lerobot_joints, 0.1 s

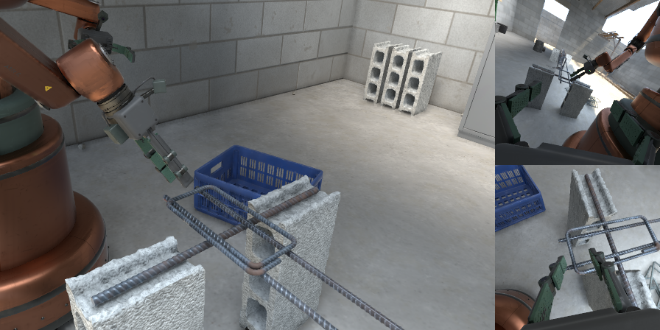R joints -27 44 -36 102 -28 -45 -114, 267 -444 473, 46 -27 -84, -4 -96 28, 53. L joints 13 27 -26 76 117 -81 83, 373 60 601, -20 -98 -7, -97 18 18, 138. Torso joints 326. Camera -130 -1062 888, 62 63 -47, 74 -67 6
{"right_j1.pos": -26.6, "right_j2.pos": 44.4, "right_j3.pos": -35.7, "right_j4.pos": 102.1, "right_j5.pos": -28.4, "right_j6.pos": -44.6, "right_j7.pos": -114.5, "right_grip.pos": 38, "left_j1.pos": 12.8, "left_j2.pos": 27.4, "left_j3.pos": -25.5, "left_j4.pos": 76.2, "left_j5.pos": 117.5, "left_j6.pos": -81.0, "left_j7.pos": 82.7, "left_grip.pos": 100, "t1.pos": 326.2}

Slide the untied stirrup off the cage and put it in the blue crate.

{"right_j1.pos": -24.6, "right_j2.pos": 45.8, "right_j3.pos": -37.1, "right_j4.pos": 100.8, "right_j5.pos": -24.6, "right_j6.pos": -43.0, "right_j7.pos": -116.1, "right_grip.pos": 38, "left_j1.pos": 12.7, "left_j2.pos": 27.4, "left_j3.pos": -25.5, "left_j4.pos": 76.2, "left_j5.pos": 117.5, "left_j6.pos": -81.0, "left_j7.pos": 82.7, "left_grip.pos": 100, "t1.pos": 326.2}
